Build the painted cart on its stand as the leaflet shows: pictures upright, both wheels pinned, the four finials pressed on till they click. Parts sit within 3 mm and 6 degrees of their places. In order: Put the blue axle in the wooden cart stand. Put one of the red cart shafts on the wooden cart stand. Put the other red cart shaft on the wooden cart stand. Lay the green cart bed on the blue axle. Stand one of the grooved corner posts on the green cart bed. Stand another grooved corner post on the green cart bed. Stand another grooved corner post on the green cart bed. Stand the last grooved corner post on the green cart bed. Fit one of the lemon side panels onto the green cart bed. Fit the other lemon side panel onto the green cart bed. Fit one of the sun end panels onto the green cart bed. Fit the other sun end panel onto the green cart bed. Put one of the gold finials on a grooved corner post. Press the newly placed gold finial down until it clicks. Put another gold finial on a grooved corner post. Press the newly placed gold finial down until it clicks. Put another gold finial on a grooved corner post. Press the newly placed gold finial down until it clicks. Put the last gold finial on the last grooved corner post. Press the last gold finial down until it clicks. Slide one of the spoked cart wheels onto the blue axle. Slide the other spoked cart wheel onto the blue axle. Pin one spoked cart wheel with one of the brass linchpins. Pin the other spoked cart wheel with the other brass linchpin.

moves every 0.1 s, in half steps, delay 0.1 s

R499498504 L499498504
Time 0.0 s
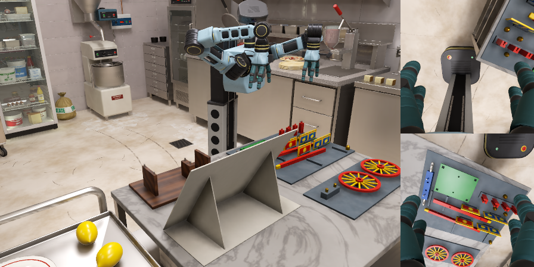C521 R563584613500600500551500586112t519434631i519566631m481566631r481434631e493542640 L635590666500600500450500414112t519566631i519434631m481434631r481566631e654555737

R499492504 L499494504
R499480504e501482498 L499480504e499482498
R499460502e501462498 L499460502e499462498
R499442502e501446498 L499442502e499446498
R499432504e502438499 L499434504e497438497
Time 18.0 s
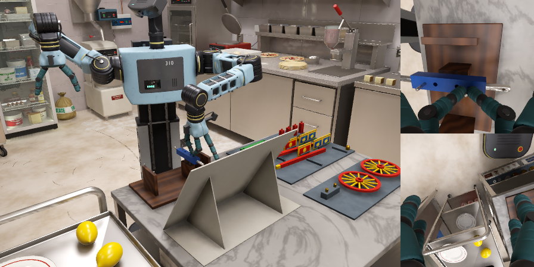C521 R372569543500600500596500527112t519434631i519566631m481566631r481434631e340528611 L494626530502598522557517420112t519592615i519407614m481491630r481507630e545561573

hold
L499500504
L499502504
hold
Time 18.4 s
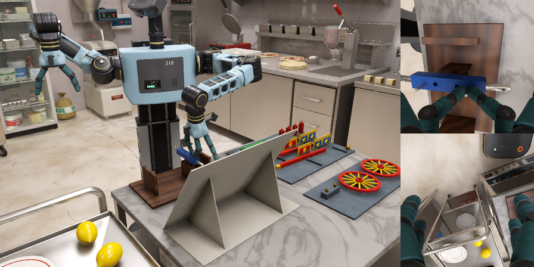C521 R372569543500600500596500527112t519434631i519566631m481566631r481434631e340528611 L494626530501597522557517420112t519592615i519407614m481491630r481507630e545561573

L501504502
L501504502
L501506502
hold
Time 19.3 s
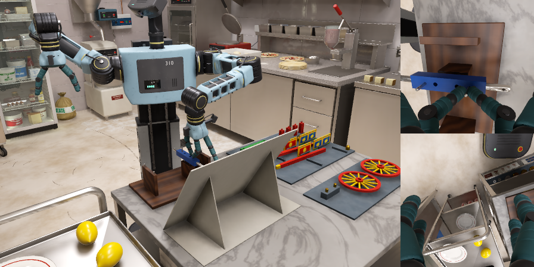C521 R372569543500600500596500527112t519434631i519566631m481566631r481434631e340528611 L494628530501597522557517420112t519592615i519407614m481491630r481507630e545562573

L502518501
L502516501
L501512502
L501506502
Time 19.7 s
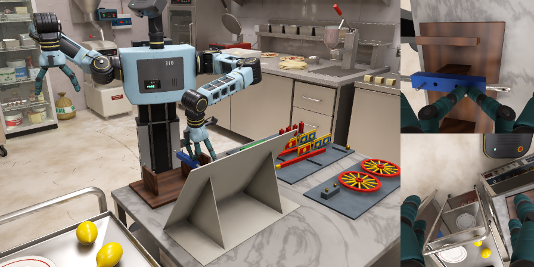C521 R372569543500600500596500527112t519434631i519566631m481566631r481434631e340528611 L494630530502597522557518420112t519592615i519407614m481491630r481507630e545563573

hold
hold
Lt500495504i500503503m500493500r500507500
Lt500485510i500509507m500494499r500506499
Lt500478514i500513511m500494499r500506499
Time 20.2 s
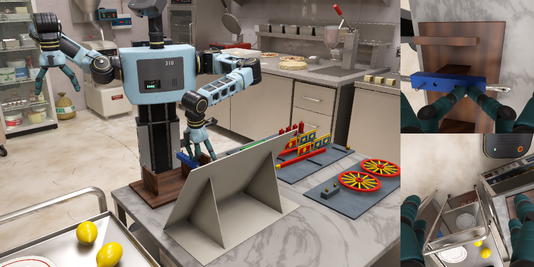C521 R372569543500600500596500527112t519434631i519566631m481566631r481434631e340528611 L494631530501597522557518420112t519587619i519409617m481488630r481510629e545563573

Lt500482510i500510508m500494500r500506500
Lt500473510i500514509m500498501r500502501
Lt500472508i500515508m500500501r500501502
Lt500472506i500515508m500502501r500499502
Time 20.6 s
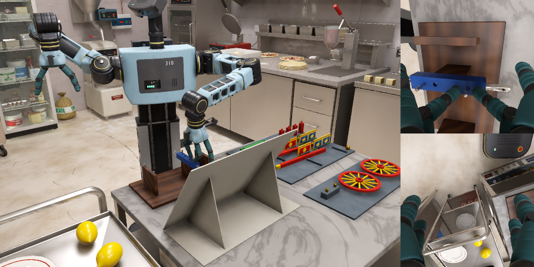C521 R372569543500600500596500527112t519434631i519566631m481566631r481434631e340528611 L494631530501597522557518420112t519557634i519424627m481484630r481515630e545563573

Lt500477502i500515507m500502501
Lt500483499i500516506
Lt500487497i500516505r500499501
Lt500489496
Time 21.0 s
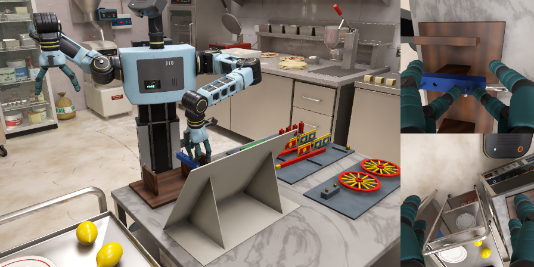C521 R372569543500600500596500527112t519434631i519566631m481566631r481434631e340528611 L494630530501597522557517420074t519532635i519442635m481486631r481514631e545563573

Lt500491496i500510502r500500501
Li500508501r500500501
Li500507501r500501501
Lt500499500i500506500r500501500
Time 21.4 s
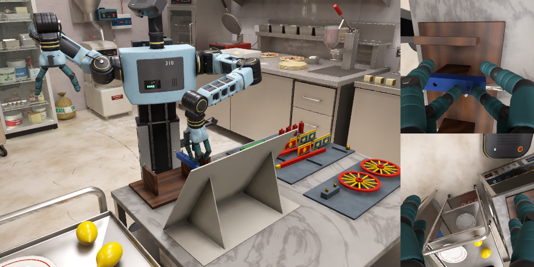C521 R372569543500600500596500527112t519434631i519566631m481566631r481434631e340528611 L494630530501598522557517420055t519523631i519452637m481486631r481514632e545563573

Li500506500
Li500505500r500501499
Li500505499r500502498
L503492503t500498500i500487494m500493500r500507500
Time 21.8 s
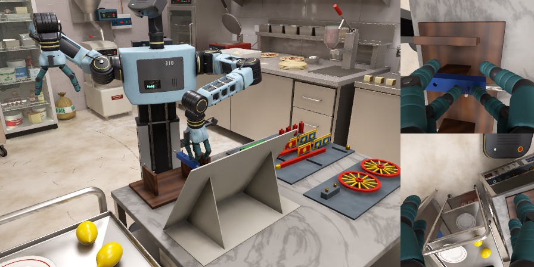C521 R372569543500600500596500527112t519434631i519566631m481566631r481434631e340528611 L494631530501597522557518420048t519523631i519458637m481486631r481514631e545563573

L510470507498500501500i500490494
L526448516i500493495m500494500
L557440534496500501500i500504497
L589444551493500502500i500509499
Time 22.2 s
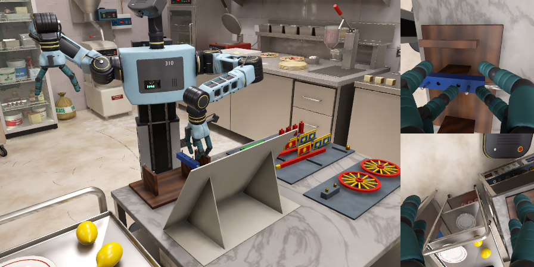C521 R372569543500600500596500527112t519434631i519566631m481566631r481434631e340528611 L497625532501598521557517419054t519521631i519451631m481480631r481520631e549560575

L620460567491500502500i500511500
L637474578491502502500i500512500
L648490584491502502500i500512500
L652502587491502502500i500512500
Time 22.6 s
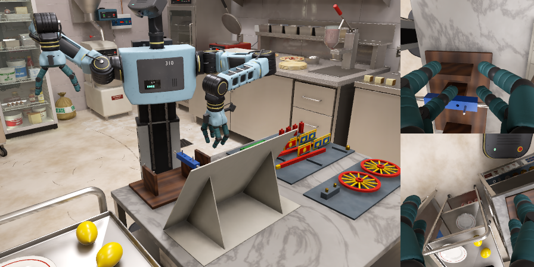C521 R372568543500600500596499527112t519434631i519566631m481566631r481434631e340528611 L516620542500599515556513418041t519521631i519463631m481479631r481520631e566558592

L652514587489500501500i500512500
L651522589489500501500i500512500e564512663
L651530589489500501500t500498499i500502499m500504499r500497499
L650534586489500501500t500500499i500499500m500501500r500501500
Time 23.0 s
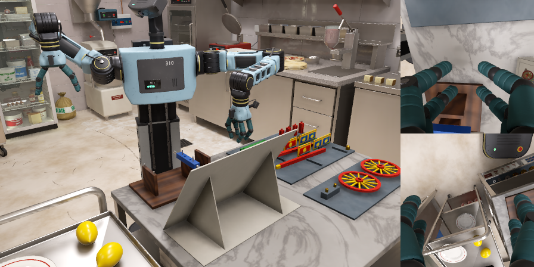C521 R372569543500600500596499527112t519434631i519566631m481566631r481434631e340528611 L540622555499600509556508418029t519520631i519475631m481480631r481520631e578560616

L648540586489502501500t500501500i500504500m500499500r500501500
L646544585489502501500t500501500m500498500
L646550585489500501500t500500501
L642554584492500500500
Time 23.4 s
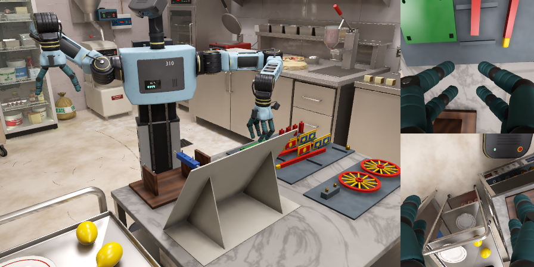C521 R372568543500600500596500527112t519434631i519566631m481566631r481434631e340528611 L562629567497600502555504417026t519521631i519478631m481479631r481521631e579564640

L630564576492500500500
L610572566492500498500
L579580549494500498500
L549576531
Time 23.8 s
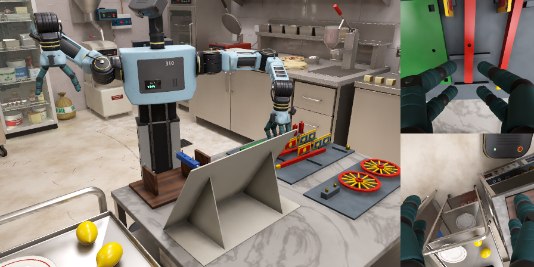C521 R372568543500600500596500527112t519434631i519566631m481566631r481434631e340528611 L580639577496600498555500417025t519520631i519479631m481479631r481521631e577566652

L526556518
L512530510499500498500
hold
hold
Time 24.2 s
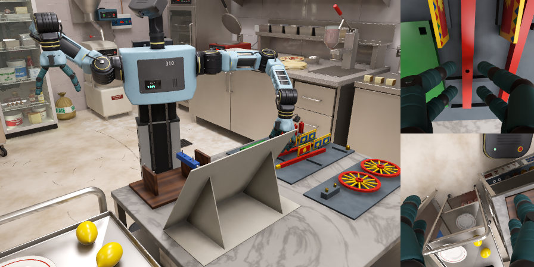C521 R372568543500600500596500527112t519434631i519566631m481566631r481434631e340528611 L584646579497600497555500417025t519520631i519479631m481479631r481521631e577566652

L499500502
hold
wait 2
L496500499
hold
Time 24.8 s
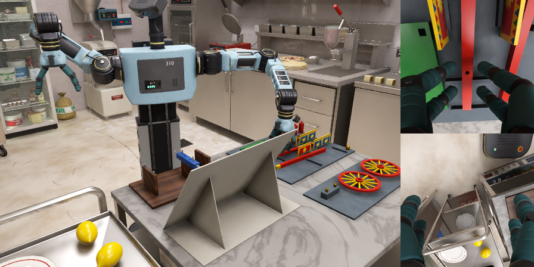C521 R372568543500600500596500527112t519434631i519566631m481566631r481434631e340528611 L584647579497600497555499417025t519520631i519479631m481479631r481521631e577566652

hold
hold
hold
L499514502
L499526502
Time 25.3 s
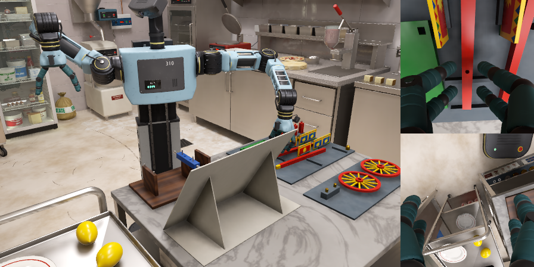C521 R372568543500600500596500527112t519434631i519566631m481566631r481434631e340528611 L583647579497600497555499417025t519520631i519479631m481479631r481521631e577566652

L499532502
L500528500
hold
hold
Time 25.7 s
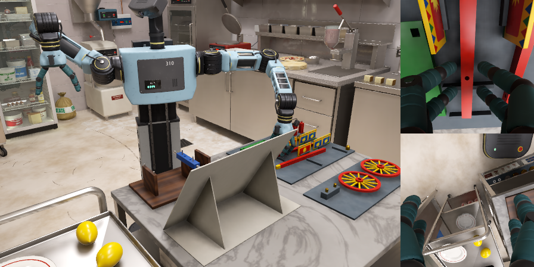C521 R372568543500600500596500527112t519434631i519566631m481566631r481434631e340528611 L583652578497600497555500417025t519520631i519479631m481479631r481521631e577567650

hold
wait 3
Lt500494500i500505500m500510500r500490500
hold
Lt500494500i500505500m500504500r500495500
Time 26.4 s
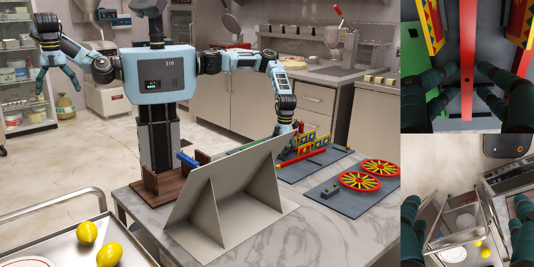C521 R372568543500600500596500527112t519434631i519566631m481566631r481434631e340528611 L583652578497600497555499417020t519518631i519481631m481483631r481518631e577567650

Lt500495500i500505500m500502500r500498500
L499502502t500499500i500505500m500499500r500500499
Lt500496498i500504498m500505498r500494498
Lt500491496i500512495m500514495r500486495
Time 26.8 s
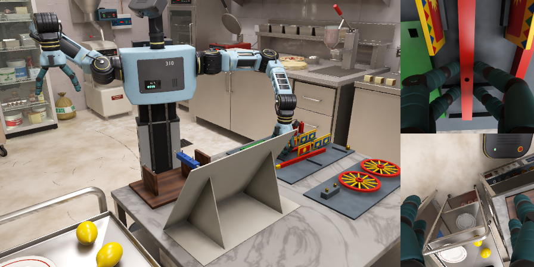C521 R372568543500600500596500527112t519434631i519566631m481566631r481434631e340528611 L583652578497600497555499417013t519514632i519485632m481485631r481515631e577567650

Lt500485493i500520490m500521490r500478490
Lt500485493i500522489m500523489r500478489
hold
Lr500479490
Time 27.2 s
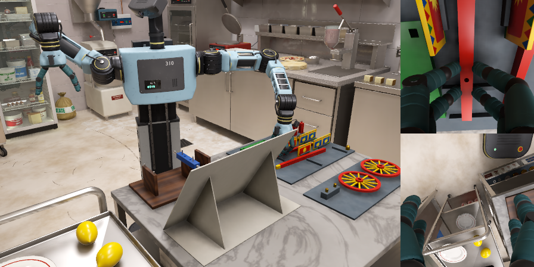C521 R372568543500600500596500527112t519434631i519566631m481566631r481434631e340528611 L583652579497600497555499417010t519512630i519486631m481486630r481513630e577567650

Lt500487494m500522490
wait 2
L499470502500504500500
L496438501501512498500
L483404495502532494500
L464384489503554488500
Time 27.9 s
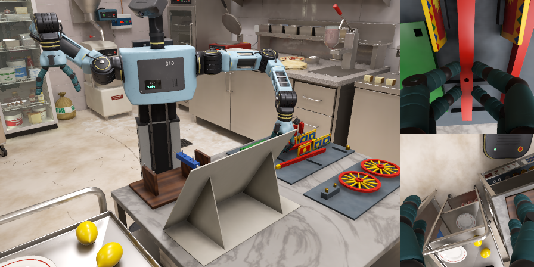C521 R372568543500600500596500527112t519434631i519566631m481566631r481434631e340528611 L583645578497600497551499414010t519512630i519486631m481486631r481513630e577566652

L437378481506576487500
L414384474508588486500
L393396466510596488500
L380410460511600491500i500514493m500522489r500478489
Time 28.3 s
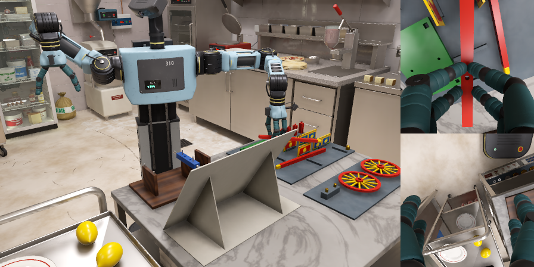C521 R372568543500600500596500527112t519434631i519566631m481566631r481434631e340528611 L572627575504600500511500401000t519506628i519494627m481487631r481513631e577565650

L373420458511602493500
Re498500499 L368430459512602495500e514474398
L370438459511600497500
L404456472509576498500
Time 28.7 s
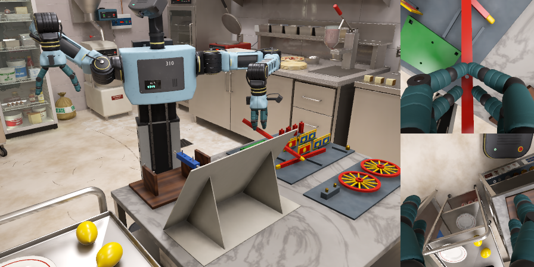C521 R372568543500600500596500527112t519434631i519566631m481566631r481434631e339528611 L552615568509600502458506409000t519506628i519495627m481487631r481513631e579562636

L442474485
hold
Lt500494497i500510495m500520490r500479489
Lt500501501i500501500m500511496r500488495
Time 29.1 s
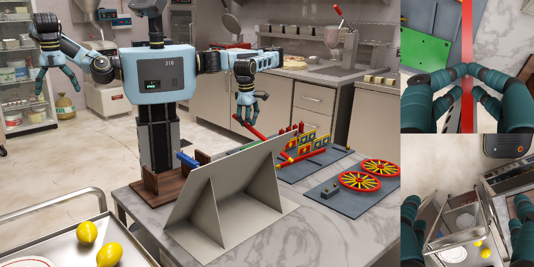C521 R372568543500600500596500527112t519434631i519566631m481566631r481434631e339528611 L545612566509600503442508419000t519506628i519495627m481487631r481513631e579560630

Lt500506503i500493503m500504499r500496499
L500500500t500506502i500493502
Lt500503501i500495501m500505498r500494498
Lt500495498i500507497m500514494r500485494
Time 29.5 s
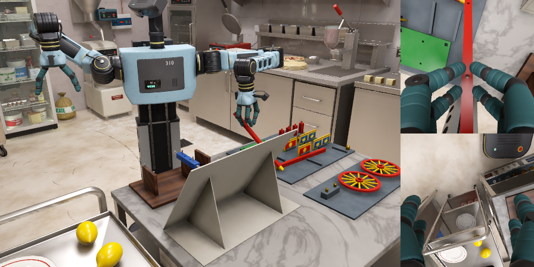C521 R372569543500600500596500527112t519434631i519566631m481566631r481434631e339528611 L545612566509600503441508419006t519511630i519489629m481486631r481514631e579560629

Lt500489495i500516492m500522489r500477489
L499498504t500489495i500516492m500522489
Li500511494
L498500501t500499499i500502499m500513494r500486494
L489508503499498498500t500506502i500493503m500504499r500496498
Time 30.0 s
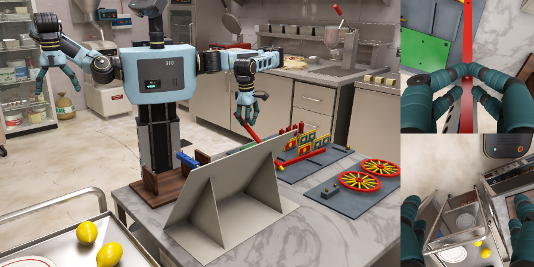C521 R372568543500600500596500527112t519434631i519566631m481566631r481434631e339528611 L545612566509600503441508419000t519506628i519495627m481487631r481513631e579560629

L477518501497496497500i500492503
L457534498492494491500t500504502i500494502
L440550493491490489500t500497499i500504498m500512495r500488495
L421568485487488486500t500490496i500514494m500520491r500480491
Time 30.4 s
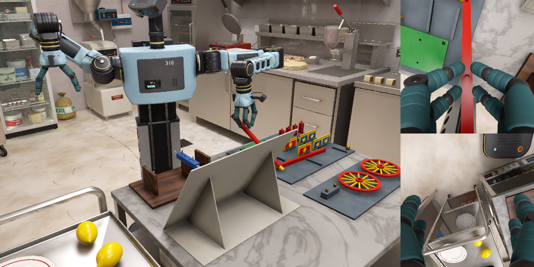C521 R372568543500600500596500527112t519434631i519566631m481566631r481434631e339528611 L541616565512599501443508418007t519512630i519488629m481486631r481514631e579560625

L411582478484486485500t500488495i500517492m500522489r500477489
L415594483482484484500t500492496i500512494
L426602495482484482500t500498499i500503499m500514494r500485494
L444604506482484484500t500505502i500493503m500504499r500495498e469540420
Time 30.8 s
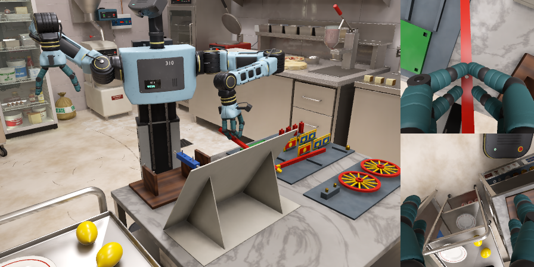C521 R372569543500600500596500527112t519434631i519566631m481566631r481434631e339528611 L529629562521598495451507413000t519506628i519495627m481487631r481513631e576563610

L458600515482486484500t500505502e470540433
L473592515483488487500r500495498
L481582513485490487500t500498499i500503498m500512495r500488495
L489566509488490490500t500491496i500513494m500520491r500480491
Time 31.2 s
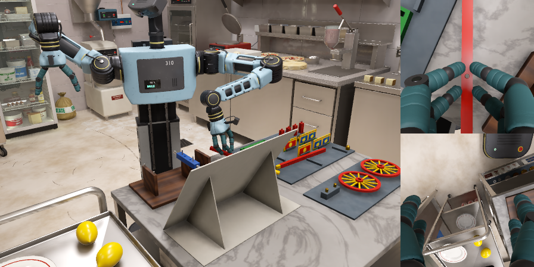C521 R372568543500600500596500527112t519434631i519566631m481566631r481434631e339528611 L522644563530595489458503409006t519511630i519489629m481486631r481514631e571570600

L494552507492492493500t500489495i500516492m500523489r500477489
L496538505493494494500t500491496i500513494r500478489
L499526504t500498500i500503499m500515494r500486494
Lt500505502i500493502m500505498r500496498
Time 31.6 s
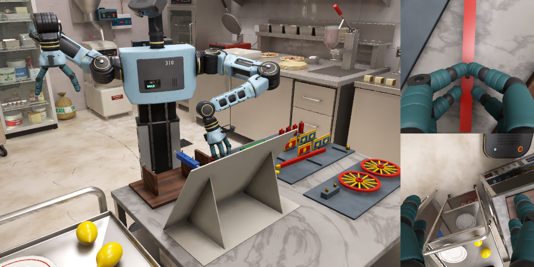C521 R372569543500600500596500527112t519434631i519566631m481566631r481434631e339528611 L521652564535593486462500408000t519506628i519495627m481486631r481513631e568574597

Li500493503m500504499r500496499
L499502502i500494502
Lt500498499i500503499m500512496r500488496
Lt500491496i500514494m500520491r500480491
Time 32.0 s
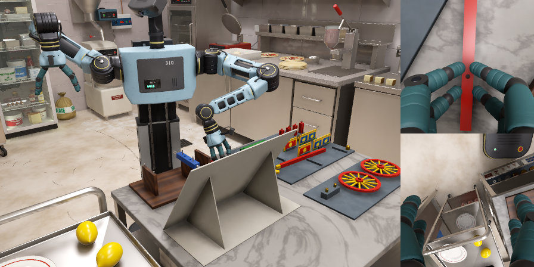C521 R372569543500600500596500527112t519434631i519566631m481566631r481434631e339528611 L521654564536592486462500407006t519511630i519489629m481486631r481514631e568575596

Lt500489495i500517492m500523489r500477489
Lt500491496
Lt500498499i500503498m500515493r500485493
L501500502t500505502i500493502m500504498r500496498
L503500505i500493502
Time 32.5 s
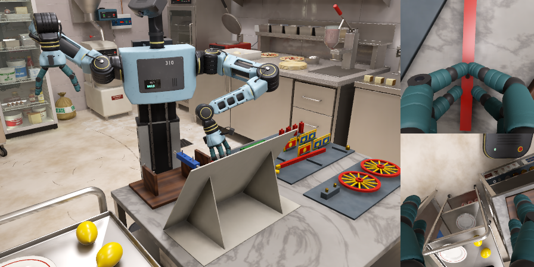C521 R372569543500600500596500527112t519434631i519566631m481566631r481434631e339528611 L521654564536592486462500407000t519507628i519494627m481486631r481513631e568575596

Li500494502
Lt500498499i500503498m500512495r500488495
Lt500491496i500513494m500520491r500480491
Lt500489495i500517492m500523489r500477489
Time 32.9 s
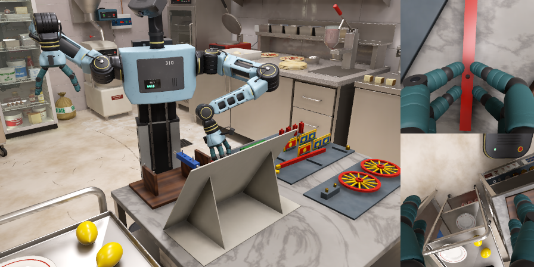C521 R372569543500600500596500527112t519434631i519566631m481566631r481434631e339528611 L521654564536592486462500407003t519510629i519490628m481486631r481514631e568575597

Li500513494
Lt500498499i500503499m500515494r500486494
Lt500505502i500493503m500505499r500496499
Lt500506502i500492503m500503499r500497499
Lt500510503i500488504m500499500r500502500
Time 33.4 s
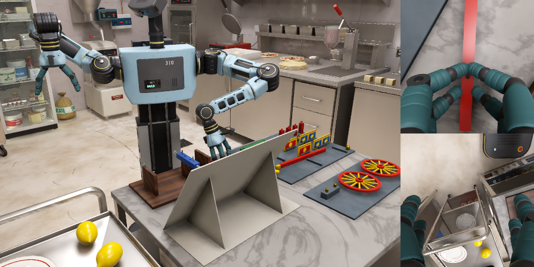C521 R372569543500600500596500527112t519434631i519566631m481566631r481434631e339528611 L521654564536592486462500407000t519509629i519493628m481486631r481514631e568575597

Lt500512502i500486503m500493500r500507500
Lt500512501i500488502m500492500r500509500
Lm500492500
Lt500503500m500496500
